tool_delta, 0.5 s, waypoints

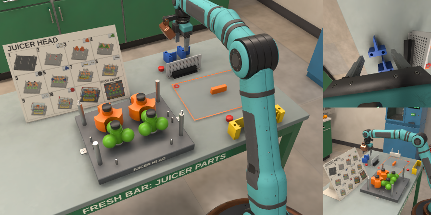R 85 814 1313, 0 100 0, 43 0 -90, 78. Base. Camera 884, -1 68 73, 100 1 0

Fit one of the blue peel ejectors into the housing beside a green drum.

R498501528
